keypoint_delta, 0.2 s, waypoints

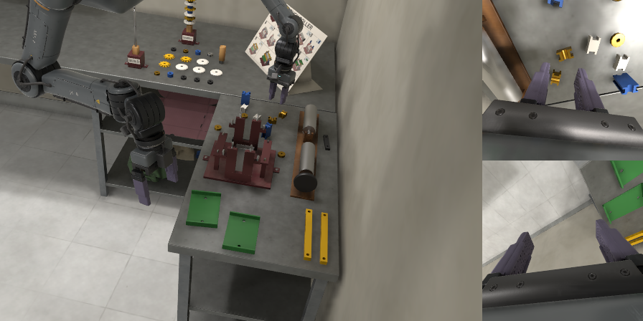R -117 801 868, 15 98 -9, 52 0 85, 94. L 239 967 1604, -1 100 -1, -83 0 56, 39. Base. Camera 1084, 6 62 78, 99 -10 0

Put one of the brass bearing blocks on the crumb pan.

R500500500501500499501500499 L500500500501500499501500499 B480537480
